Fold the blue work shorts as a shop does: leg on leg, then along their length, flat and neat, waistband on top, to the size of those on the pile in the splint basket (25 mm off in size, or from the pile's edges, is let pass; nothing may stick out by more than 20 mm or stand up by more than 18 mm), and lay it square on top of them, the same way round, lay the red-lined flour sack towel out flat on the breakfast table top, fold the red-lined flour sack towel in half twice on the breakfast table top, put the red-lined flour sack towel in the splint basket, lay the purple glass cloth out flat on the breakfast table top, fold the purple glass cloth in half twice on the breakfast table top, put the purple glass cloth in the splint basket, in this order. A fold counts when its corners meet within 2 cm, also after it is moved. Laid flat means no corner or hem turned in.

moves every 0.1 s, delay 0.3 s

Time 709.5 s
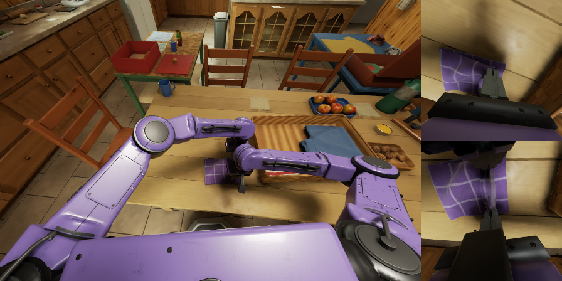C555 R525659311491600505599508510005e610594289 L525658336492600494599508510002e462570303

R497499499500500501500 L498499500500500501500
R495498499 L495499500500500502500
R492497499500500502500e498504500 L492498500
R491497499500500503500 L489497500500501503500
R490497498500500503500 L489495499500501503500
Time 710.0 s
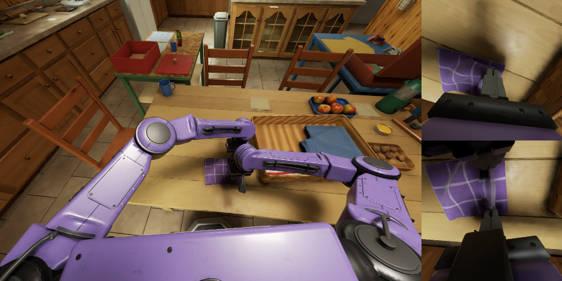C555 R525660311491600504599509510005e611594289 L526659337492600494599508510002e463570303

R490496498500500503500 L488496499500500503500
R490496498499499503500 L489496499500500503500
R490496499499499503500 L488496500500500503500
R491497499 L491496499
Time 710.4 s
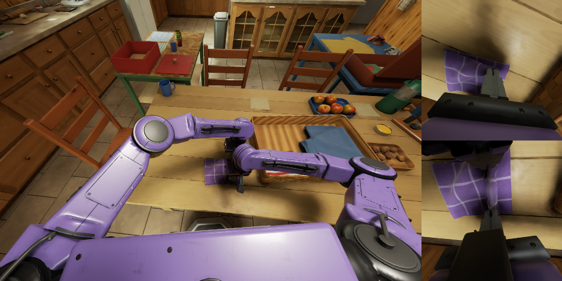C555 R522659310488599504599511510005e610596289 L523658336489599494599511509002e461569303

R494498499500500502500 L493497499500500502500
hold
hold
hold
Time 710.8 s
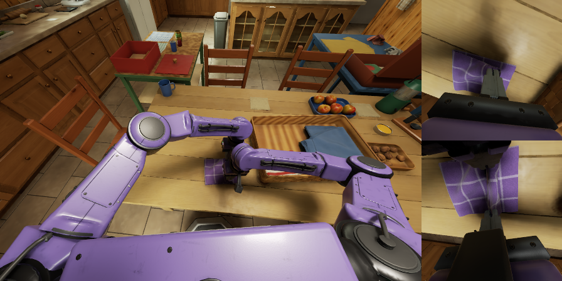C555 R519658310485599503598514511005e609596290 L519657336486599494599514509002e459566304

hold
R498495500 L498494500500500499500
R497490499500500499500 L496488500
R494483499500500498500 L494481500500500498500
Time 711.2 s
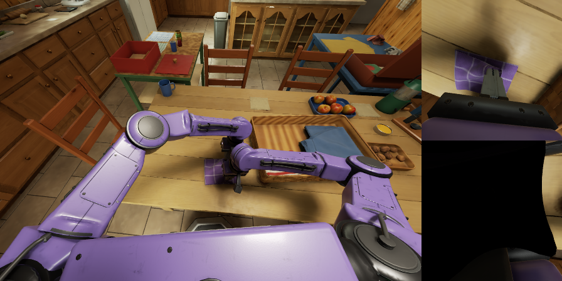C555 R518657310484599504598515511005e609596291 L518656336485599494598515509002e459566304

R492480499500500497500e490495513 L492478499500500497500e482484504
R489478499500500497500e487495515 L489476499500500497500e478483503
R488478499500500497500e485494516 L486476499500500497500
R486478498500500497500e483492517 L484477499500500498500
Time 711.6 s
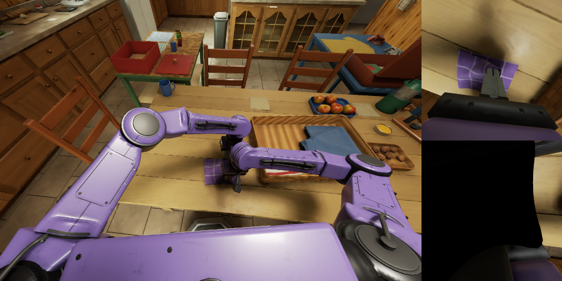C555 R517655310485599504598514510005e608595292 L517653336486599494599514509002e457563304

R484480498500500497500 L483478499500499498500
R482482498500500497500 L482479498500500498500
R481483498 L480481498500500497500
R480484498500500498500 L479482498500500497500
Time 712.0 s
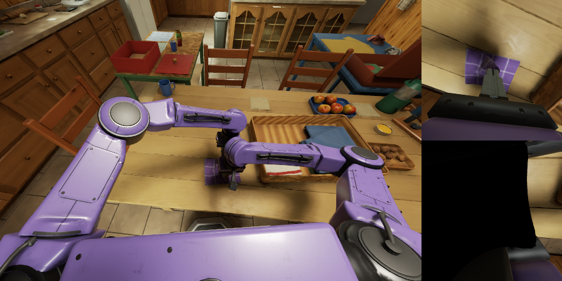C555 R514647310489599504599510510005e603592297 L513645335490599494599510509002e449556305

R480485498500500497500 L478484498500500497500
R479486498500500497500e473491517 L477484498500500497500
R479487498500500497500e472493515 L476486498500500497500
R478489497500501497500 L475487497500500497500
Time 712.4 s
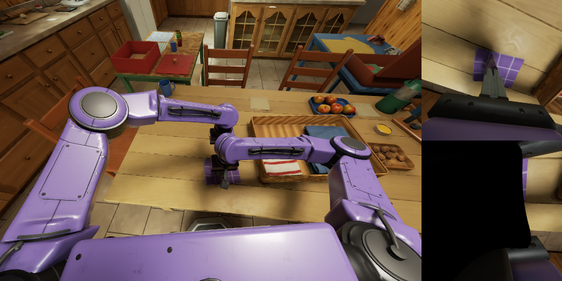C555 R507641309492600504599507510005e595589304 L506638335494600495599507509002e440550305

R477490497500500497500 L475489497500499497500
R476493497500500497500 L474492497500499497500e469496494
R476495497500500497500 L473495498500500497500e469500494
R475498498 L473498498
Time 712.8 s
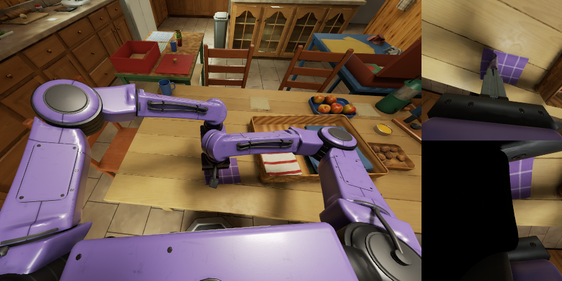C555 R500636308496600505599503510005e586585309 L498633334497600495600503509002e430546303

R475500498500500498500e472497507 L473500498500500498500
R476502498500500498500e471500505 L473502497
R476503497501500498500e472500504 L473504497500500498500
R476504497501500498500e471502502 L473505497500500498500
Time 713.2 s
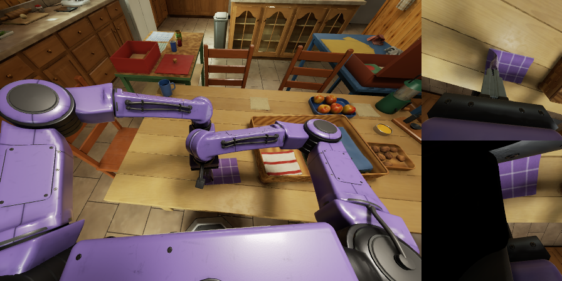C555 R491634307500600505600499510005e575582313 L489631333501600495600499510002e419545301

R476506497 L474507498500500498500
R478510498500500499500 L476511498500500498500
R480513498500500499500 L478514498
R485513498500500499500 L483513498500500499500
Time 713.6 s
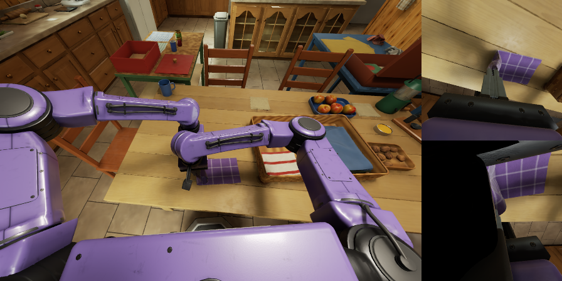C555 R484635307502600505599497510005e564582315 L481631332503600496599497510002e409545297

R489510498500500499500 L489510499
R495506499 L494506499
hold
hold
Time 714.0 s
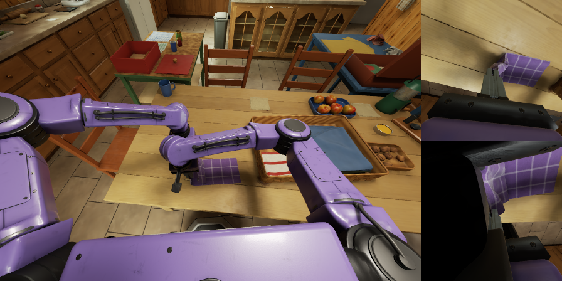C555 R476639306504600505599495510005e556583315 L472636331505600495599495510002e403548295

hold
hold
hold
hold
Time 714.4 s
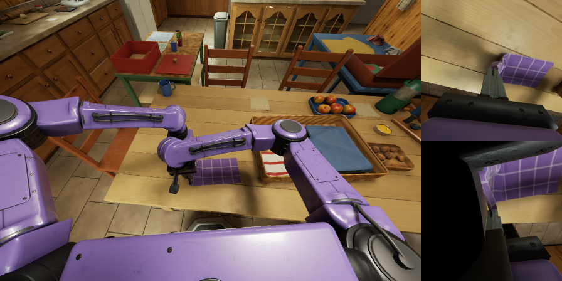C555 R474641306505600506599495510005e555584314 L470638331505600496599495510002e401548294

hold
hold
R504499500 L505499501
R509498501500500501500e511503500 L510498501500500501500
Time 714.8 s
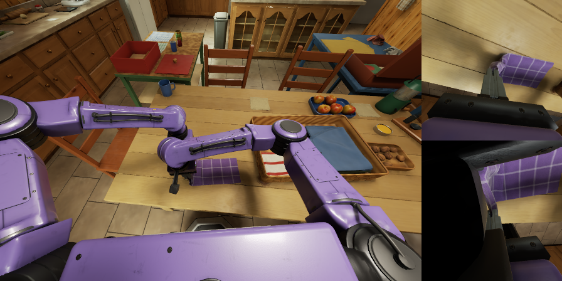C555 R474641306505600505599495510005e555584314 L470638331505600496599495510002e401548294

R515497501500500502500e518504500 L517497502
R519498502e523503500 L522497503500500502500
R522498502500500502500e525502499 L524497503500500503500
R522499502499500502500e527502498 L524498502500500503500
R522499501499500502500e529503497 L524499502500500502500
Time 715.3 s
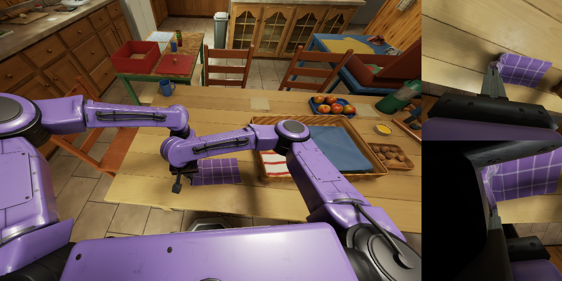C555 R477640306504600506599496510005e558585315 L473637331505600495599496510002e404548296

R521500501499500502500e527504496 L525500502500500502500
R521501501500500502500 L524501502
R522503502500500502500 L524503502500500502500
R522505502 L523505502
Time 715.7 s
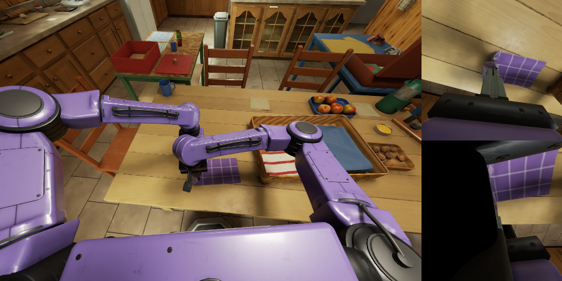C555 R484639307501600505600499510005e567585314 L481636332501600495600499510002e413547299

R522506502500500501500 L524506503500500502500
R521507501499500501500e525508490 L523507503e523509506
R521508502499500502500 L523508502500500502500e524509506
R520508501499500502500 L522509502e524511506
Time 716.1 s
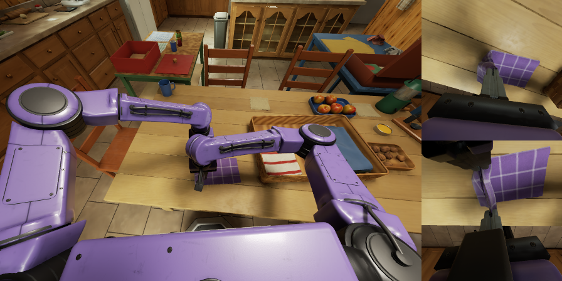C555 R492640307498600505600501510005e576586312 L490637333499600494600501510002e422548302

R520509501500500502500 L522510502501500502500e526510505
R519510501500500502500 L522511502501500502500
R519511501500500502500 L521512502501500502500
R518512502500500502500 L520513502500500502500
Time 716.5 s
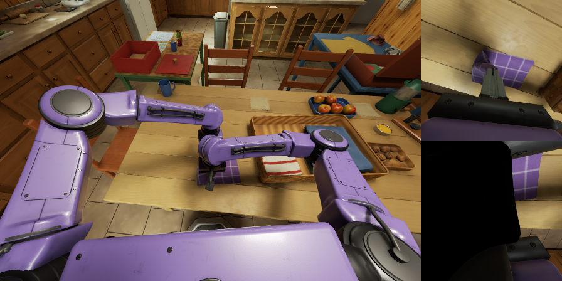C555 R499643308496600504599504510005e585589309 L498640334497600494599504510002e430551304

R517512501500500503500 L519513502500500502500
R514511501 L515511502500500502500
R510508500 L511509501
R505504500
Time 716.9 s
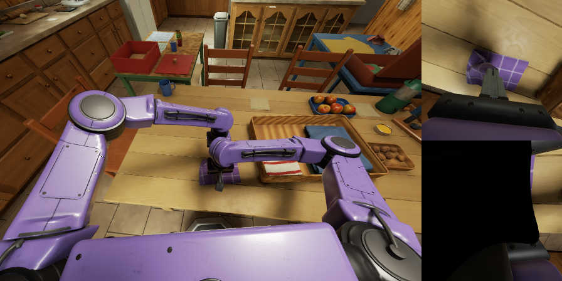C555 R506646309494600505599506510005e593592304 L505644335494600494599506510002e439554306

hold
hold
hold
hold
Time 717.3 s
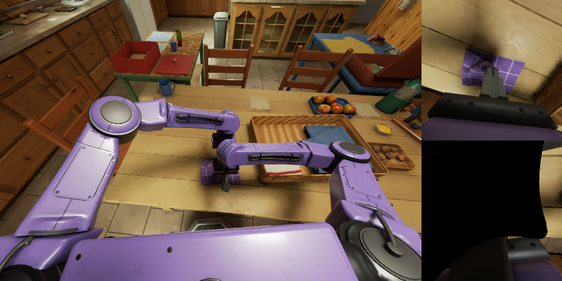C555 R510650309491600505599508510005e598593301 L509648335492600494599508510002e445557306

R503502500499500501500 L503502501500501501500
R506505500e508506492 L506505501
R510508500499499502500 L510509502500500502500
R512510500500500502500 L512510502500500502500
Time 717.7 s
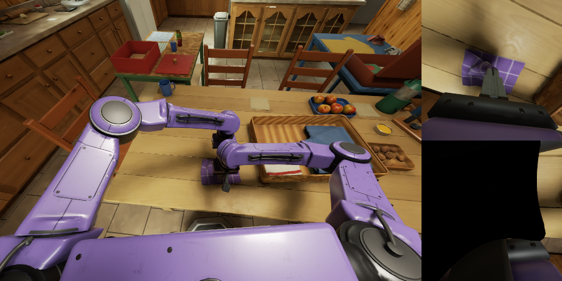C555 R510650309492600505599508510005e598593301 L510648335493600494599508510002e445557306

R514512500500500502500 L514512503501500502500
R514512500500500502500 L514512503501500502500
R513512500 L514512504501500502500
R513511499499499502500 L513512504
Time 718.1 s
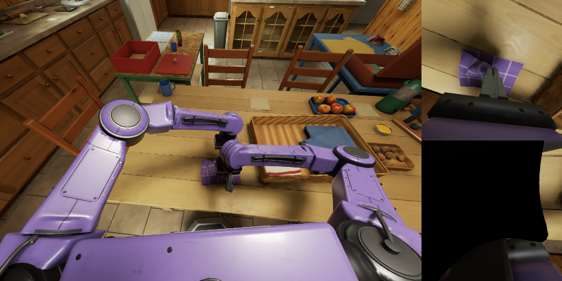C555 R513652309490599504599510510005e602595297 L512650335491599493599510509002e449560306

R513512499 L513512504
R513512499499500502500 L512512504501500501500
R509510499 L510510504501500501500
R507507498 L507507504
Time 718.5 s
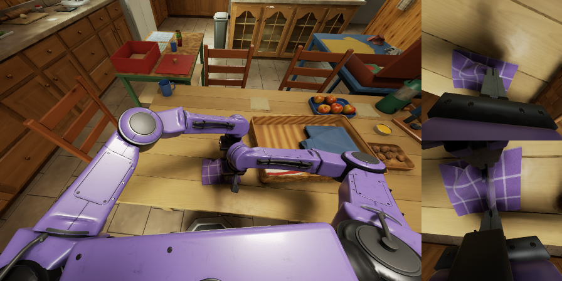C555 R517656310488599504599511510005e606595293 L517655336488599493599512509002e456565305

L504503503
hold
hold
hold
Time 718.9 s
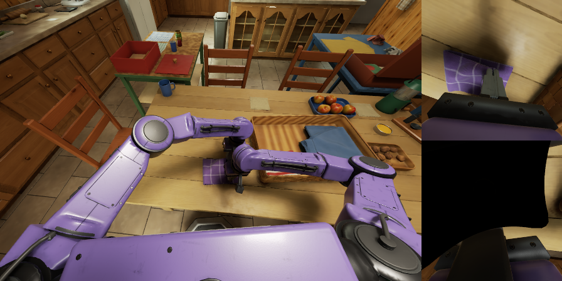C555 R521659311486599504599513510005e610595290 L521658337487599493599513509002e461570303

Le499505500
Le494513502
Le490522503
L499499502e485531504
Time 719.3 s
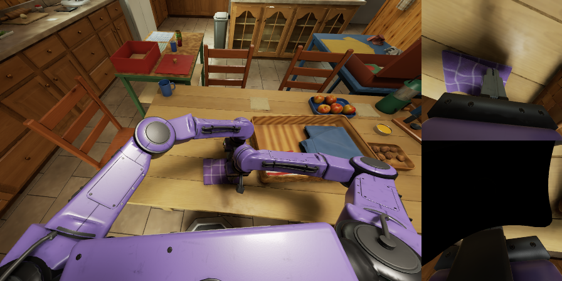C555 R522660311487599504599513510005e610595289 L522659337487599493599513509002e462570303

Re501503498 Le481542504
Le483546501
R500501498 L498501504e492532498
R502502498 L501501502e498523497
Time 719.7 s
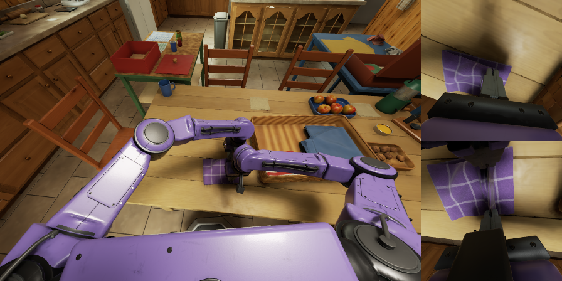C555 R522660310486599504599513510005e610595289 L522659337487599493599513508002e461572303

R504504498 L504503501
R506505499 L506505502
R507507499 L508507501
R508507499 L508508501
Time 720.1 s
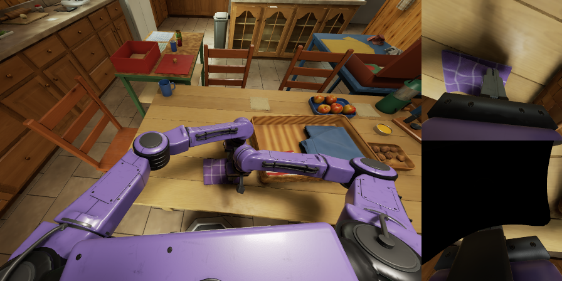C555 R522660311486599504599513510005e610596289 L522659337487599493599513509002e456585303

R508508499 L508509501
R508507499 L508509501
R507507499 L508509501
R505506499 L506507501
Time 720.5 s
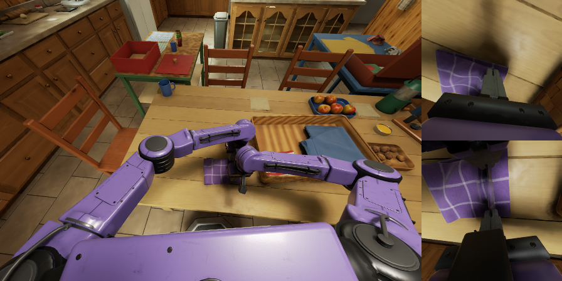C555 R525663311486599504599513510005e612596287 L525662337487599493599514509002e460587301

R504505499 L504505502
L502503502
hold
hold
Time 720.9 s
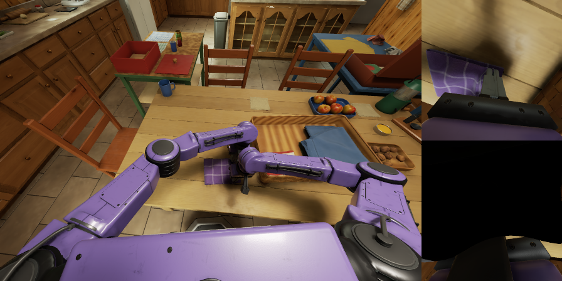C555 R527665311486599504599513510005e613595285 L527665337487599493599513509002e464589299

R500501499499499500525 L499501501500500500528
R500500499
R500499500500500498500 L500500500500500498500
R501498500501500497500 L501499500501500496500
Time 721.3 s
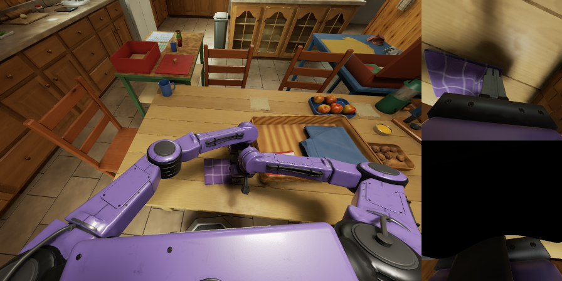C555 R527665311486599504599513510005e614595285 L528665337487599494599513509002e465589299

R501499500501500495500 L501499500501500495500
R501500500501500494500 L500500500500500495500
R501500501500501494500 L501500500500500495500
L501500500500500496500
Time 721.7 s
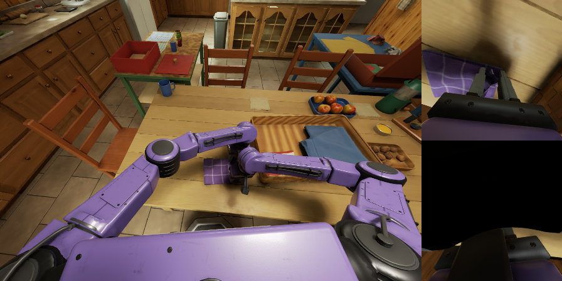C555 R527665311488599504599511511030e613595286 L528665337490599494599511509030e464589299

hold
hold
hold
hold
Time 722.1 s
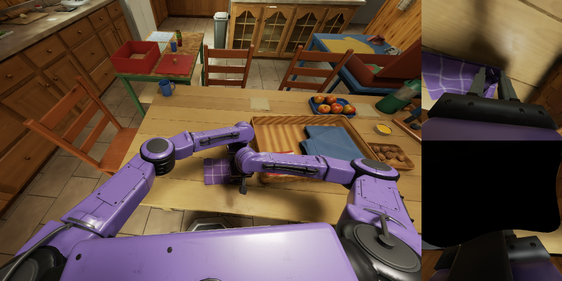C555 R528665311494600504599505510030e611595288 L528665337495600494599505509030e460589301

R502501500501500498500 L502501500500499498500
R505502500501500496500 L504501500500499496500
R508502500501500494500e498503501 L506502501501499495500
R510502501500500494500 L507501501501500495500
R511501501500500495500 L508501501501500495500
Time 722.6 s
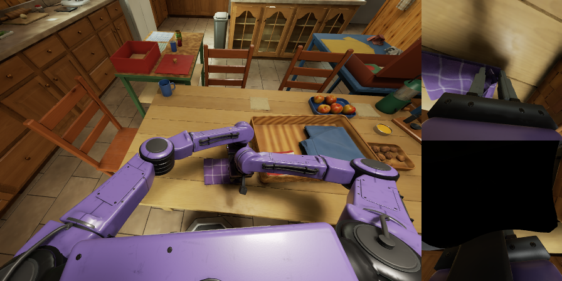C555 R528665311495600505599504510030e611595288 L528665337497600494599504510030e459589301

R511501501500500496500 L508501501500500496500
R511501501 L508502501500500496500
R510502500500500497500 L508502500e502506496
R509502501 L507502500
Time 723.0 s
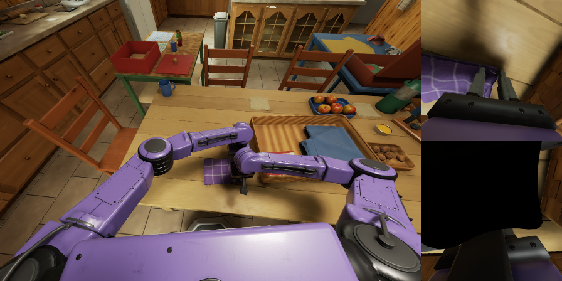C555 R531666311502600505599498510030e611596288 L531666338502600495599499510030e458590301

R508502500 L506502500500500499500
R506502501 L504502501
R503503500 L503502500
L501502500
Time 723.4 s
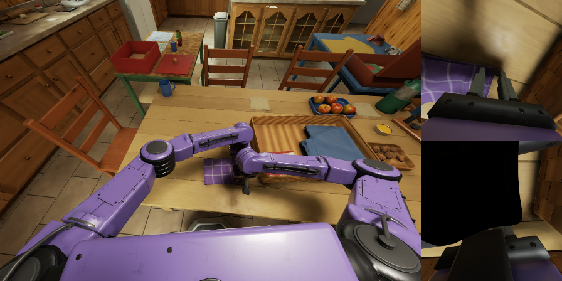C555 R535666311505600505599495510030e612595288 L534667338505600495599495510030e459592300

R500502500 L500502500
hold
hold
hold
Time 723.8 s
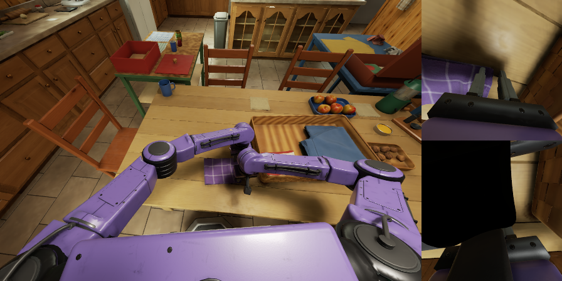C555 R536667312505600505599494510030e613595287 L534667338506600495599495510030e461592300

R500499500 L500499500
R500497500 L500496500
R501493500 L501493500
R501491500 L501491500
R501491500 L500492500
R500494500 L500494500
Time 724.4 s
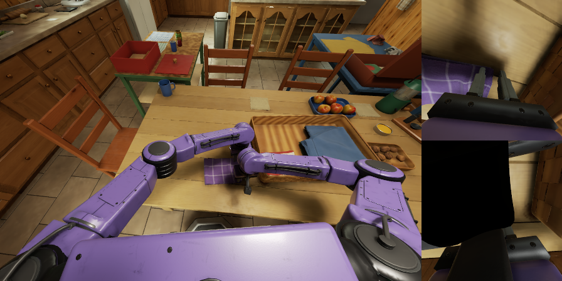C555 R536667312505600505599495510030e613594287 L534667338506600495599495510030e461592300

R500497500
hold
L500499500
hold
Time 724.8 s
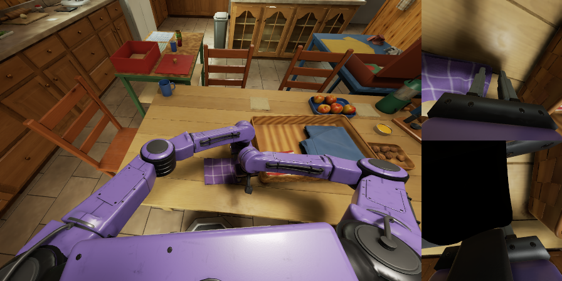C555 R537664312505600505599494510030e613593287 L535664338506600495599495510030e460590301

hold
R499495500500500501516 L498495500500500501516
R498489500500500502500 L497490500500500502500
R496482500500500503500e504495498 L495482499500500503500
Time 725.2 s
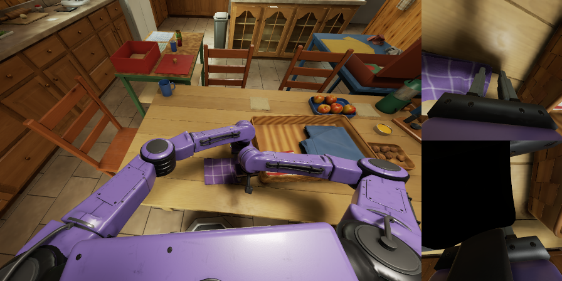C555 R537664312505600505599494510030e613593287 L535664338506600495599495510030e460590301

R495479500500500504500e505494497 L495479498500500504500
R495481500e504495498 L495481498
R497485500500500502500 L496486499500500503500
R499492500500500501500 L498492500
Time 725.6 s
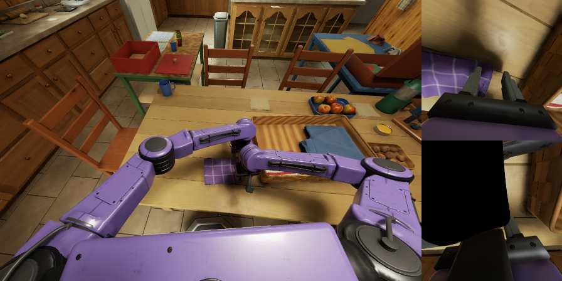C555 R536660312503600505599497510046e614591287 L534660338504600495599497510046e460588301

hold
hold
hold
hold
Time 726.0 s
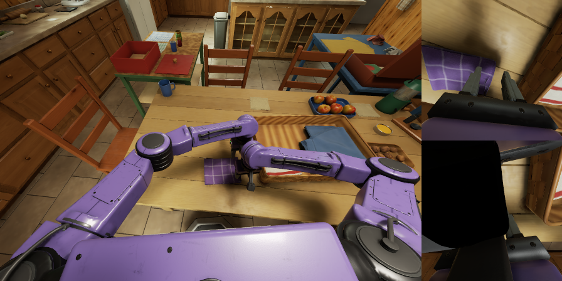C555 R535655312500600505600500510046e615590286 L533655338500600495599500510046e459585302

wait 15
R499503499500500499492
R498506498
R497510496500500498492
R497512496500500497500
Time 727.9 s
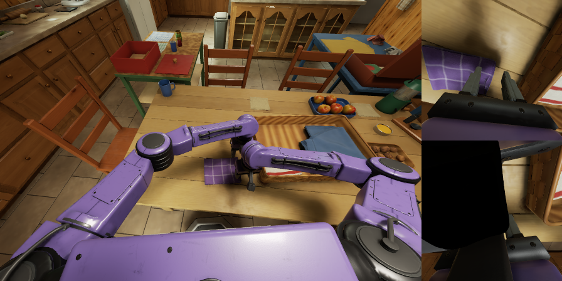C555 R535655312500600505600500510046e615590286 L533655338500600495599500510046e459585302

R498514496500500497492
R498515498501500497500
R499515498500500498493
R498514500
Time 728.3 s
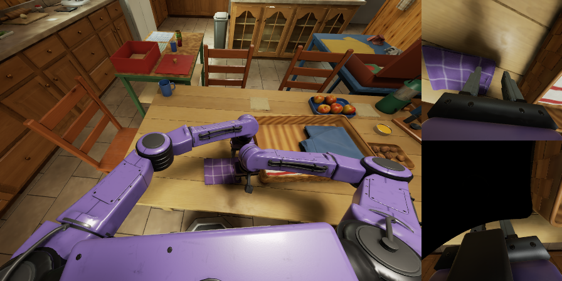C555 R534658311503600505599497510025e614591287 L533655338500600495599500510046e459585302

R499512500
R500509500
R502506500
R505503500e503503495
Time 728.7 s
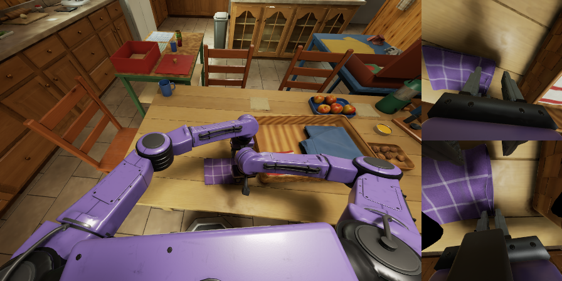C555 R534664310505600505599495510018e612594289 L533655338500600495599500510046e459585302

R507502501
R508502501
R508503501
R507503500
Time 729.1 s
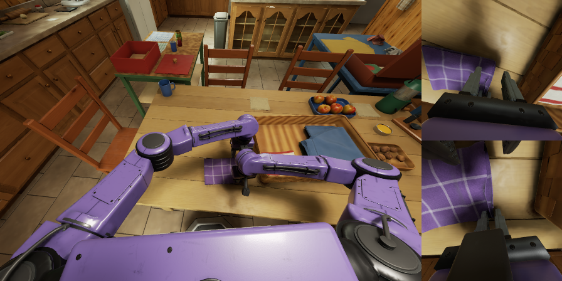C555 R535666310505600505599495510018e612594288 L533655338500600495599500510046e459585302

R506503500
R504503500
hold
hold
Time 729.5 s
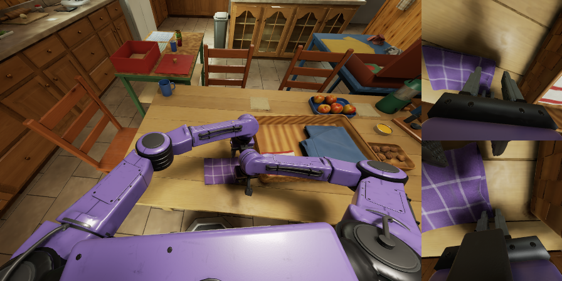C555 R537666311505600505599495510018e614594286 L533655338500600495599500510046e459585302

R500499500
R500496500
R499490500
R498484500
R495479499
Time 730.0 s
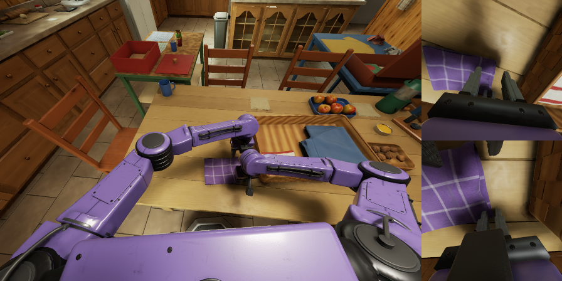C555 R538667311505600505599495510018e614594285 L533655338500600495599500510046e459585302

R493478499
R494485499
R496492500
hold
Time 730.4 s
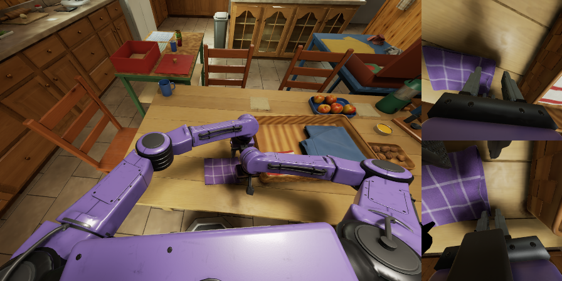C555 R537663311505600505599495510018e614592286 L533655338500600495599500510046e459585302

hold
hold
hold
hold
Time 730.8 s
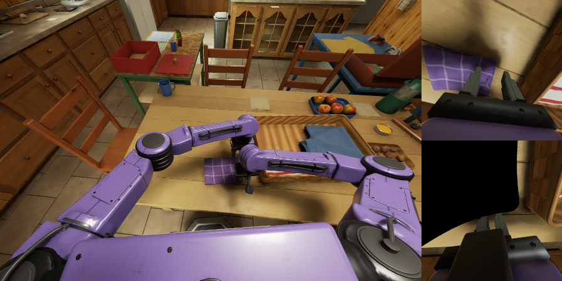C555 R536658310505600505599495510018e614590288 L533655338500600495599500510046e459585302

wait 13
R498500501500500501528e501504497 L499503499
R496501502500500503500 L498507499499500501500
R495502503500500505500 L497511499499500502500
R495504503500500507500 L497514499500500503500
R496506502500500507500 L497515499500500503500
R497509500500500506500 L498515499500500503500
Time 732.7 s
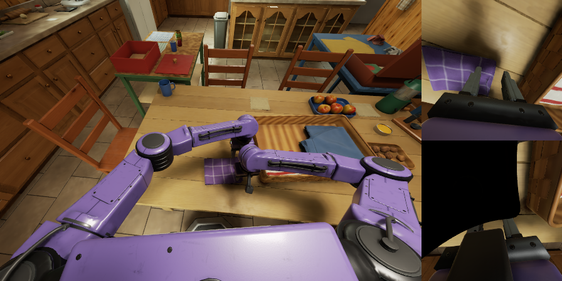C555 R535659311504600505599496510046e614592287 L532656338500600495599500510046e459585302

R498512499499500504500 L499515500500500503500
R499514500499500503500 L500514500500501503500
R499516500499500503500 L499514501500501503500e510511492
R499515500500500503500 L498513500e507510494
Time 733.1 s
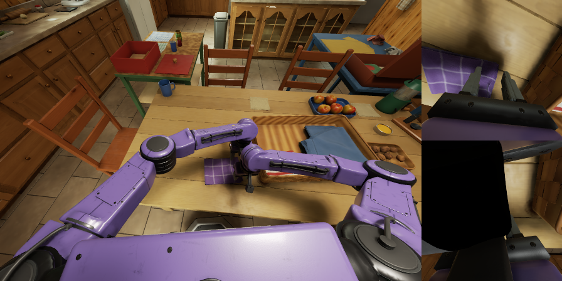C555 R534661311496600505599504510046e615592285 L531661337497600494599504510046e461587301

R498512499 L497512499500500502500
R497508499 L497508500
R498505500 L498505500
hold
